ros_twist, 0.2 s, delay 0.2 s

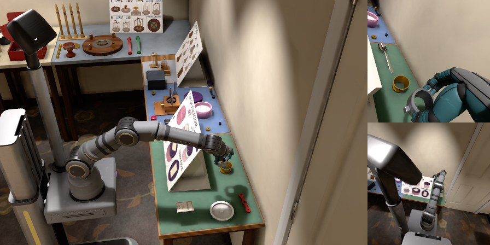R 633 -7 184, -10 18 -98, 88 48 0, 39, tips 12 12 104, 20 64 105, 5 63 105. Base. Camera 309 -1108 1275, 11 78 -62, 99 -15 0

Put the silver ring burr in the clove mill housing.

twist: {linear: {x: 0.000, y: 0.000, z: 0.000}, angular: {x: 0.00, y: 0.00, z: 0.00}}
gripper: {position: 0.024}
thumb: {thumb_x: 0.000, thumb_y: 0.000, thumb_z: 0.000}
index: {index_x: 0.000, index_y: 0.000, index_z: 0.000}
middle: {middle_x: 0.000, middle_y: 0.000, middle_z: 0.000}
cmd_vel: {linear: {x: 0.000, y: 0.000}, angular: {z: 0.00}}
